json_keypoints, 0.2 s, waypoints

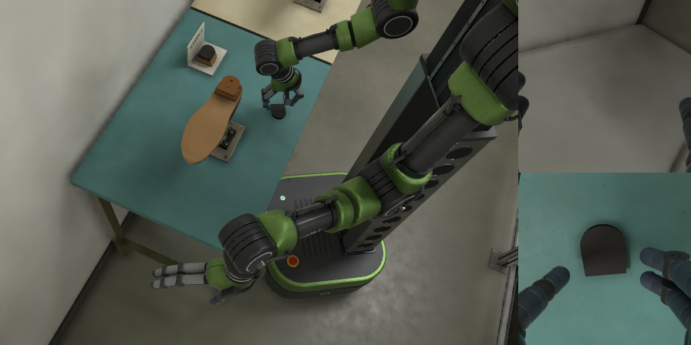R 231 -235 45, 1 -1 -100, 100 -1 1, 60, tips 0 -39 146, 12 38 147, -12 38 147. L 554 388 338, 67 1 -74, -72 22 -65, 126, tips 0 75 145, 12 -74 147, -12 -74 147. Base. Camera 550 600 1293, -16 -43 -89, -99 13 11
{"right": {"points": [229.5, -233.7, 165.3, 190.4, -234.6, 45.0, 270.7, -235.7, 45.7], "thumb": [0.0, -39.2, 145.8], "index": [11.5, 38.0, 146.6], "middle": [-11.5, 38.4, 146.7]}, "left": {"points": [473.6, 387.2, 426.6, 501.4, 404.7, 290.1, 607.1, 372.3, 385.6], "thumb": [0.0, 75.2, 145.4], "index": [11.5, -74.1, 146.5], "middle": [-11.5, -74.1, 146.5]}, "base": [0.0, 0.0, 0.000]}

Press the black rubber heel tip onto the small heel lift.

{"right": {"points": [228.8, -236.5, 159.4, 189.4, -236.9, 39.1, 270.2, -237.6, 39.7], "thumb": [0.0, -39.2, 145.9], "index": [11.5, 38.3, 147.3], "middle": [-11.5, 38.9, 146.9]}, "left": {"points": [473.1, 387.2, 426.6, 501.0, 404.7, 290.0, 606.7, 372.3, 385.6]}}
